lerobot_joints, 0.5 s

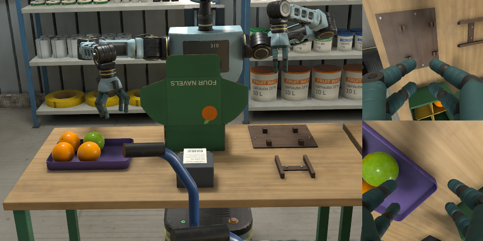R joints 109 76 -98 105 98 -92 -102, 456 -358 143, 9 8 -99, -65 76 1, 66, tips 19 -41 131, 19 41 131, -19 41 131, -19 -41 131. L joints 151 71 -115 125 -68 100 43, 375 274 271, 24 3 -97, 96 -15 23, 16, tips 19 16 131, 19 -16 131, -19 -16 131, -19 16 131. Torso joints 602. Base. Camera 2220 -49 792, -93 -3 -36, -2 100 -3
{"right_j1.pos": 108.5, "right_j2.pos": 76.3, "right_j3.pos": -98.3, "right_j4.pos": 104.9, "right_j5.pos": 98.4, "right_j6.pos": -91.6, "right_j7.pos": -101.9, "right_grip.pos": 59, "right_thumb_x.pos": 18.8, "right_thumb_y.pos": -41.4, "right_thumb_z.pos": 130.8, "right_index_x.pos": 18.6, "right_index_y.pos": 41.1, "right_index_z.pos": 131.2, "right_middle_x.pos": -18.6, "right_middle_y.pos": 40.9, "right_middle_z.pos": 131.1, "right_ring_x.pos": -18.6, "right_ring_y.pos": -41.1, "right_ring_z.pos": 131.0, "left_j1.pos": 150.7, "left_j2.pos": 71.3, "left_j3.pos": -114.7, "left_j4.pos": 125.0, "left_j5.pos": -68.3, "left_j6.pos": 99.9, "left_j7.pos": 43.2, "left_grip.pos": 14, "left_thumb_x.pos": 18.6, "left_thumb_y.pos": 16.2, "left_thumb_z.pos": 131.3, "left_index_x.pos": 18.6, "left_index_y.pos": -16.1, "left_index_z.pos": 131.3, "left_middle_x.pos": -18.6, "left_middle_y.pos": -16.0, "left_middle_z.pos": 131.0, "left_ring_x.pos": -18.6, "left_ring_y.pos": 16.2, "left_ring_z.pos": 130.8, "t1.pos": 602.3, "forward.pos": 0.0, "left.pos": 0.0, "turn_left.pos": 0.0}

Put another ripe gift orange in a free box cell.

{"right_j1.pos": 108.1, "right_j2.pos": 74.7, "right_j3.pos": -101.4, "right_j4.pos": 81.0, "right_j5.pos": 93.8, "right_j6.pos": -91.3, "right_j7.pos": -140.0, "right_grip.pos": 60, "right_thumb_x.pos": 18.8, "right_thumb_y.pos": -40.8, "right_thumb_z.pos": 130.7, "right_index_x.pos": 18.6, "right_index_y.pos": 40.8, "right_index_z.pos": 131.1, "right_middle_x.pos": -18.6, "right_middle_y.pos": 40.6, "right_middle_z.pos": 131.1, "right_ring_x.pos": -18.6, "right_ring_y.pos": -40.7, "right_ring_z.pos": 130.9, "left_j1.pos": 150.7, "left_j2.pos": 71.4, "left_j3.pos": -114.7, "left_j4.pos": 125.0, "left_j5.pos": -68.4, "left_j6.pos": 99.9, "left_j7.pos": 43.3, "left_grip.pos": 15, "left_thumb_x.pos": 18.6, "left_thumb_y.pos": 16.3, "left_thumb_z.pos": 131.3, "left_index_x.pos": 18.6, "left_index_y.pos": -15.8, "left_index_z.pos": 131.2, "left_middle_x.pos": -18.6, "left_middle_y.pos": -16.0, "left_middle_z.pos": 130.9, "left_ring_x.pos": -18.6, "left_ring_y.pos": 16.9, "left_ring_z.pos": 130.9, "t1.pos": 602.9, "forward.pos": 0.0, "left.pos": 0.1, "turn_left.pos": 0.0}
